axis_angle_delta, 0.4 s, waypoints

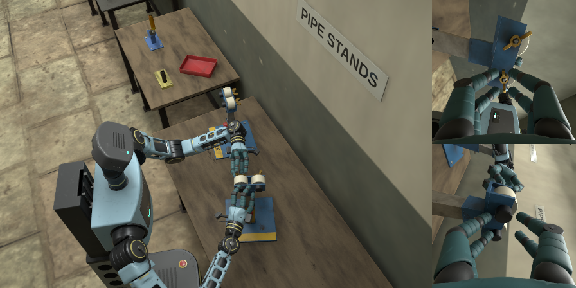R 488 0 1064, 44 89 10, -27 2 96, 39, tips 18 -28 131, 19 28 131, -19 27 131, -19 -27 131. L 482 94 1060, -10 -99 0, 26 -3 97, 14, tips 19 15 131, 19 -15 131, -19 -15 131, -19 16 131. Base. Camera 375 -831 2375, 2 64 -77, 99 -13 -8

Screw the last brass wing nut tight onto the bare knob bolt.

right position: 0.0 0.0 0.0; gripper: 3.9; thumb: 0.0 0.0 0.0; index: 0.0 0.0 0.0; middle: 0.0 -0.1 0.0; ring: 0.0 0.0 -0.1
left position: 0.1 1.5 0.1; gripper: 4.0; thumb: 0.0 1.2 0.0; index: 0.0 -1.3 0.0; middle: 0.0 -1.3 0.0; ring: 0.0 1.2 0.0
base: 0.0 0.0 0.0
